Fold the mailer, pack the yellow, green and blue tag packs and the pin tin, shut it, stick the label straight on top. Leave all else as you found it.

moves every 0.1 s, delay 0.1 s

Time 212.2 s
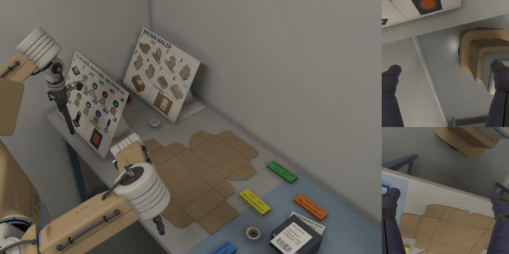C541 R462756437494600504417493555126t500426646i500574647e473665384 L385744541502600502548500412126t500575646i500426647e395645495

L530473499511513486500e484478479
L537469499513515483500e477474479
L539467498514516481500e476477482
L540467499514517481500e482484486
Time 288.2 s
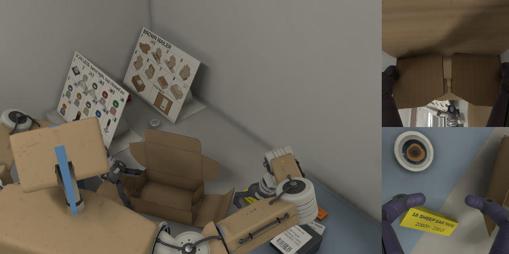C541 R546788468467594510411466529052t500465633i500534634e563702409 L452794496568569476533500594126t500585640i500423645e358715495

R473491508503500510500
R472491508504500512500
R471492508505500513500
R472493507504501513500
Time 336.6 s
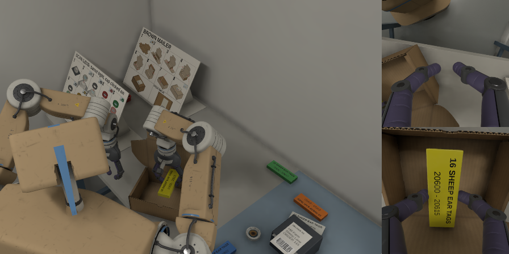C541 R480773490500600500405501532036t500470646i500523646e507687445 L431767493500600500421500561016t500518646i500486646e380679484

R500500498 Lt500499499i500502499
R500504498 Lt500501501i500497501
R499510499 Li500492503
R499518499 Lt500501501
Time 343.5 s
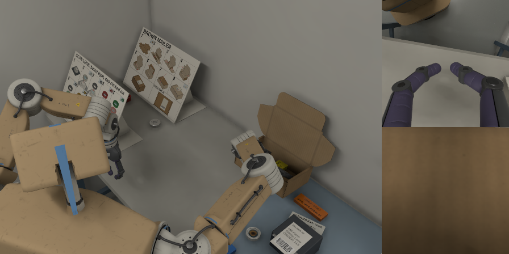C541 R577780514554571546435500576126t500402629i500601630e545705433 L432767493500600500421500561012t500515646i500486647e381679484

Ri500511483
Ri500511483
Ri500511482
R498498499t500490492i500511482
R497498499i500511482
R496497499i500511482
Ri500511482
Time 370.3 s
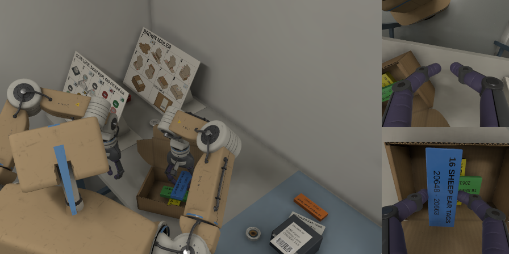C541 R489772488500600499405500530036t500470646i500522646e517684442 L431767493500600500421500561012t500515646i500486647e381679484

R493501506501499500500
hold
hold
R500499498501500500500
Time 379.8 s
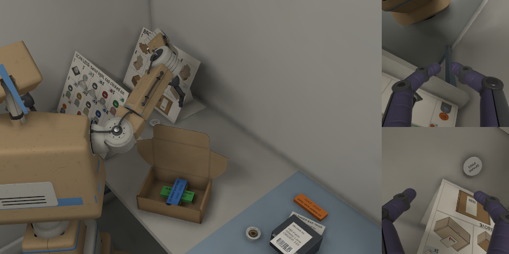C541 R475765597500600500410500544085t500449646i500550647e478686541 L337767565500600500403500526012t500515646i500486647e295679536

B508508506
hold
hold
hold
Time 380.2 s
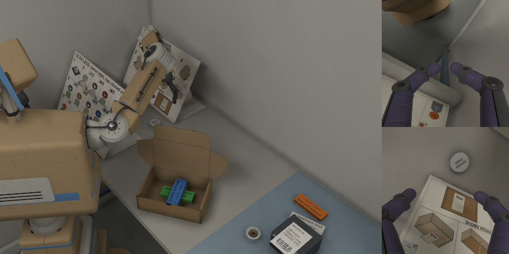C541 R470765601500600500409500542085t500449646i500550647e472686547 L332767567500600500403500524012t500515646i500486647e289679538

hold
hold
hold
hold
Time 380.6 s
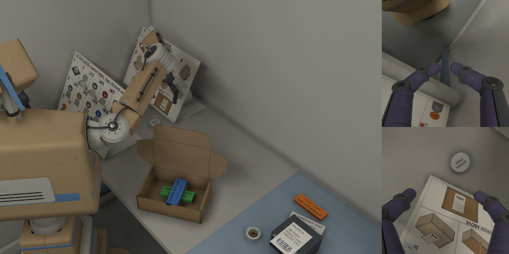C541 R471765601500600500409500542085t500449646i500550647e472686547 L332767567500600500403500524012t500515646i500486647e289679538

R499499498
R497503498
R494508497
R490516496500501500500
R487523495500502500500
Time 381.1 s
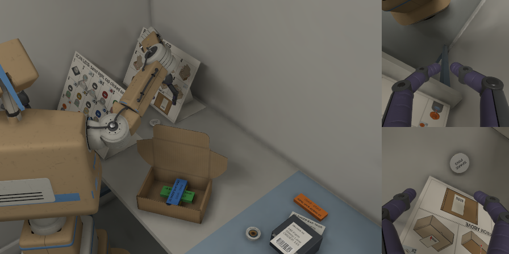C541 R470767601500600500409500542085t500449646i500550647e472687547 L333767567500600500403500524012t500515646i500486647e289679538

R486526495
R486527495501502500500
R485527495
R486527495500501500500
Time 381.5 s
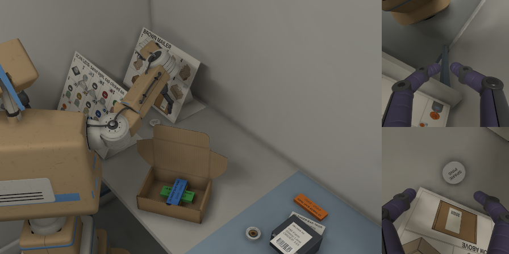C541 R464779600501600500411501545085t500449646i500550647e475693548 L333767567500600500403500524012t500515646i500486647e289679538

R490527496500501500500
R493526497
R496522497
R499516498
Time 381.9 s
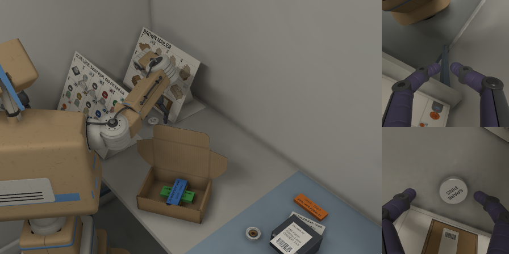C541 R460791599501600500411501546085t500449646i500550647e474700550 L333767567500600500403500524012t500515646i500486647e289679538

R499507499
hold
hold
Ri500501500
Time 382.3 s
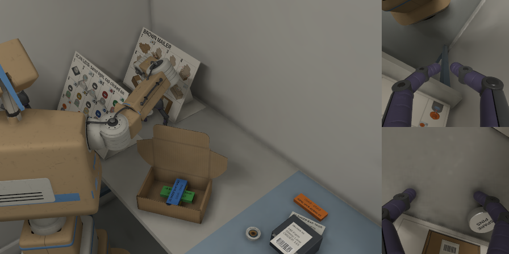C541 R459796598500600500411500546084t500449646i500550647e475703551 L333767567500600500403500524012t500515646i500486647e290679538

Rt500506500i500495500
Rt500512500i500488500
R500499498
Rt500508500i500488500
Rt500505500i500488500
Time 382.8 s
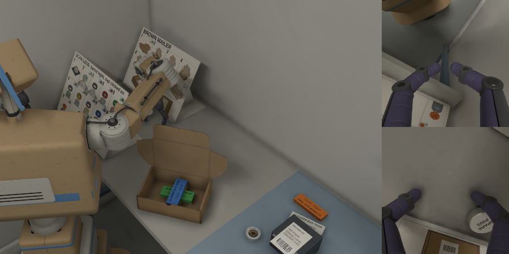C541 R459796599500600500411500546068t500459646i500543647e475703551 L332767567500600500403500524012t500515646i500486647e290679538

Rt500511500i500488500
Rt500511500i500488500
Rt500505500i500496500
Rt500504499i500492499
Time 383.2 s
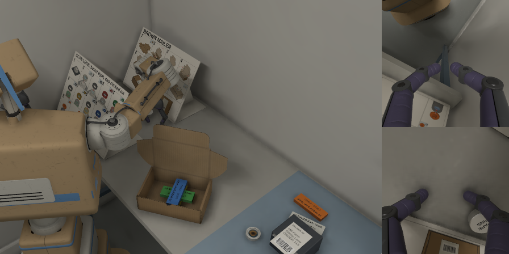C541 R459796599500600500411500546047t500469646i500533647e475703551 L333767567500600500403500524012t500515646i500486647e290679538

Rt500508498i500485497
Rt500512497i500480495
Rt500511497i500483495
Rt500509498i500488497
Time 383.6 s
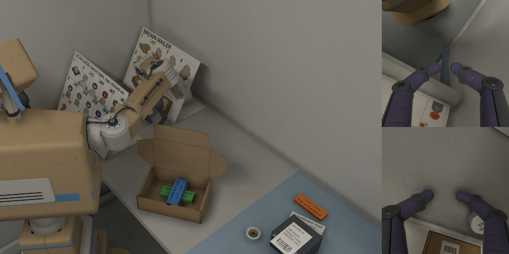C541 R460796598500600500411500546025t500478644i500519644e475703551 L333767567500600500403500524012t500515646i500486647e290679538

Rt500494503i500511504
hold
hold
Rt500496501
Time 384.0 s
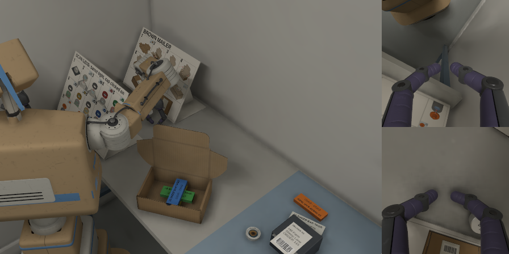C541 R460796598500600500411500546023t500479645i500519645e475703551 L333767567500600500403500524012t500515646i500486647e290679538

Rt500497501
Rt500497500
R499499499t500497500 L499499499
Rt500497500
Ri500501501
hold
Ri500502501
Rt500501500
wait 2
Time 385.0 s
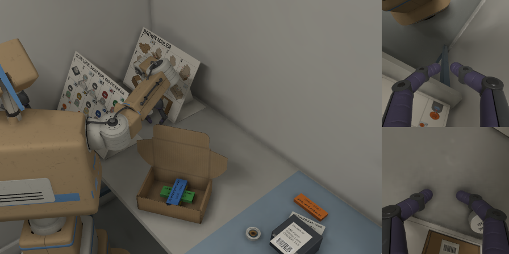C541 R460796599500600500411500546033t500474646i500523646e474703551 L332767567500600500403500524012t500515646i500486647e290679538

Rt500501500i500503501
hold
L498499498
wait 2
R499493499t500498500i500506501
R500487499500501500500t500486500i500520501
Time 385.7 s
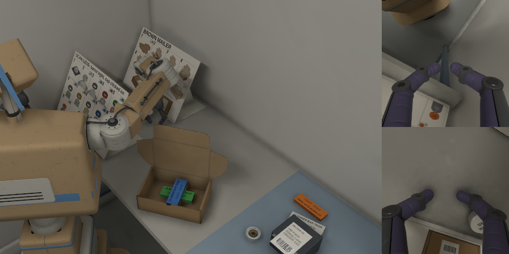C541 R460796599500600500411500546032t500475646i500524646e474703551 L332767567500600500403500524012t500515646i500486647e289679538

R502479501500506500500t500474500i500528499
R504474502500511500500t500475500i500524499
R507473504500515500500i500514499 L499499499
R509474505500518500500
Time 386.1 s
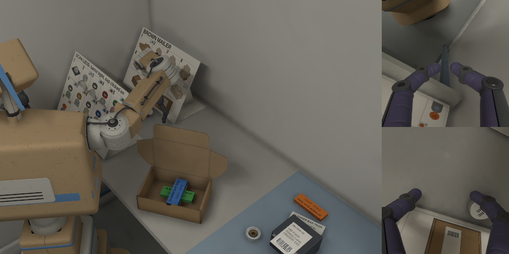C541 R461788600500600500415500553079t500453646i500548647e475699550 L332767567500600500403500524012t500515646i500486647e289679537

R507479504500516500500
R504486502500511500500
R501492500
R500497499500501499500
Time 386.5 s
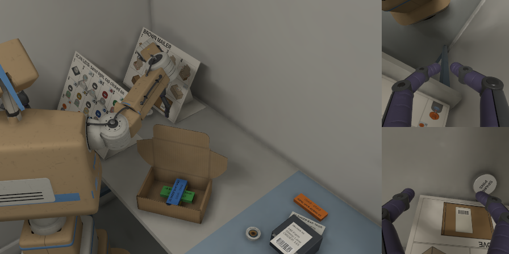C541 R464780602500600500430500571090t500447646i500553647e474696550 L332767567500600500403500524012t500515646i500486647e289679538

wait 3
R499498498
hold
hold
R500498498
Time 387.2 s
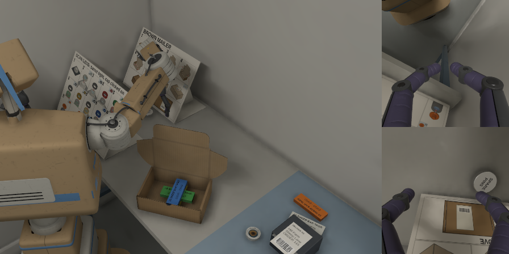C541 R465780602500600500430500572090t500447646i500553647e473696550 L332767567500600500403500524012t500515646i500486647e289679538

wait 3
B503501505
B509502518
B516504531
B518505535
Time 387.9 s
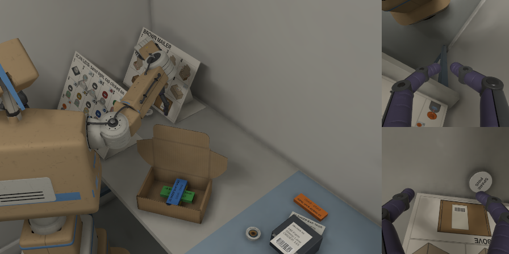C541 R461779605500600500429500570090t500447646i500553647e471696554 L330767567499600500402499522012t500515646i500486647e287679537

B513503525
hold
hold
hold
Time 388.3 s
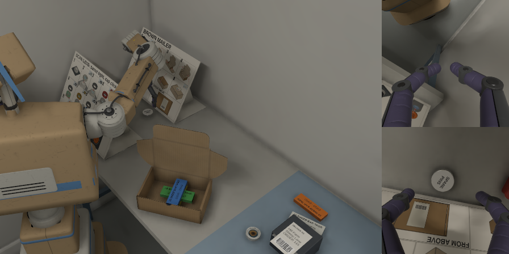C541 R449780618501600500424501565090t500447646i500553647e463696566 L320768570500600500401500515012t500515646i500486647e281679536

hold
hold
hold
hold
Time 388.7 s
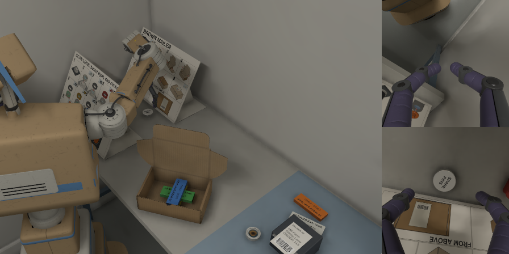C541 R449780617500600500424500565090t500447646i500553647e463696566 L321767570500600500401500515012t500515646i500486647e281679536

hold
R499498498
hold
R499500498
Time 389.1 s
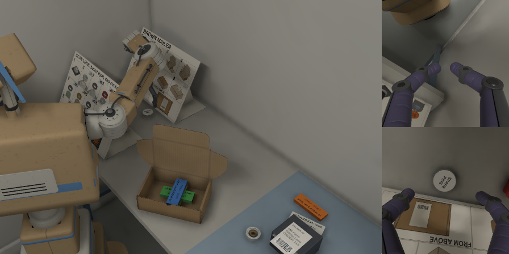C541 R449780617500600500424500565090t500447646i500553647e463696566 L321767569500600500401500515012t500515646i500486647e281679536

R500505498
R501511498
R501518499
R501522499
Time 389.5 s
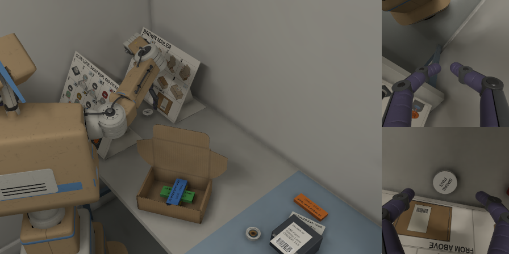C541 R450783617500600500424500565090t500447646i500553647e463698566 L321767569500600500401500515012t500515646i500486647e281679536

R500523499
R500521498
R499516498
R499510498
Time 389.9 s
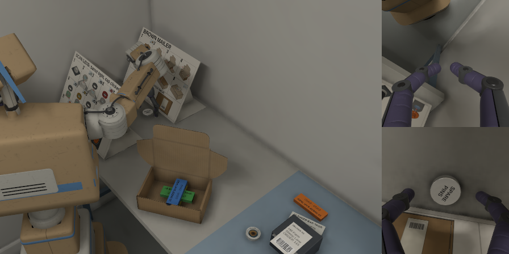C541 R450794617500600500424501565090t500447646i500553647e463704568 L321767570500600500401500515012t500515646i500486647e281679536

hold
R500500498
hold
R499498498500501500500
R499498498
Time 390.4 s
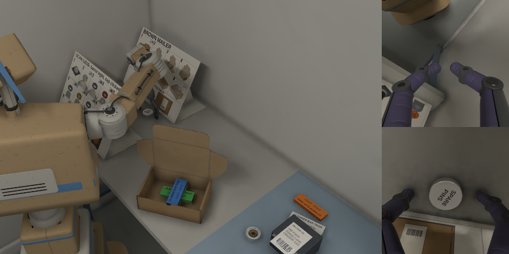C541 R450796617500600500424500565090t500447646i500553647e463706568 L321767569500600500401500515012t500515646i500486647e281679536

hold
Rt500515500i500489500
Rt500516500i500488500
Rt500513500i500488500
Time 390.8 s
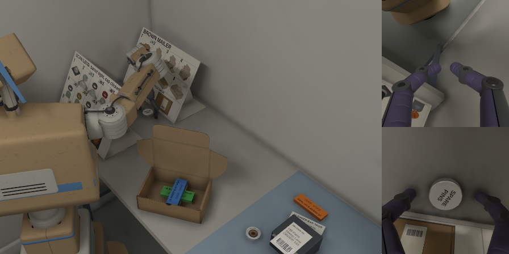C541 R450796617500600500424500565078t500454646i500548647e463706568 L321767570500600500401500515012t500515646i500486647e281679536

Rt500504500i500488500
Ri500488500
Rt500505500i500488500
Rt500511500i500488500
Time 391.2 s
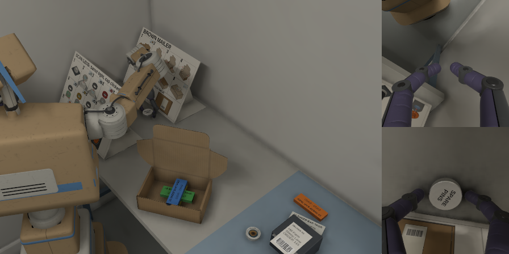C541 R450796617500600500424500565057t500462646i500535647e464706568 L321767570500600500401500515012t500515646i500486647e281679536

Rt500512500i500495500
Rt500505500i500495500
Rt500503499i500493499
Rt500507497i500485496
Rt500512496i500479493
Ri500481494
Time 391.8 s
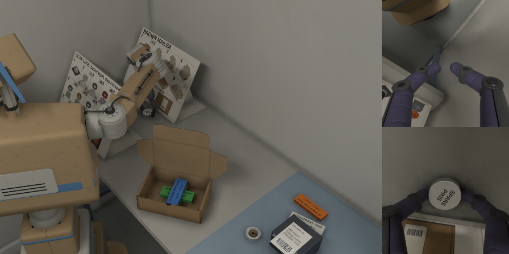C541 R450796617500600500424500565043t500469646i500529647e464706568 L321767570500600500401500515012t500515646i500486647e281679536

Rt500513497i500481495
hold
hold
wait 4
R499493498
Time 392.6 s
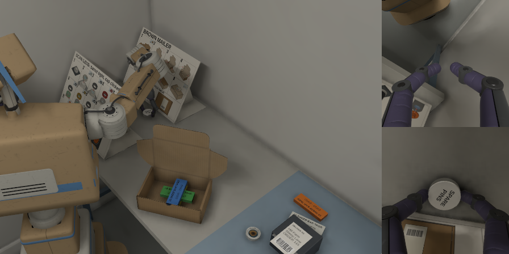C541 R450796617500600500424500565042t500469646i500527646e463706568 L321767570500600500401500515012t500515646i500486647e281679536

R499487498
R500478498500499500500
R501470498500497500500
R504463497500492500500
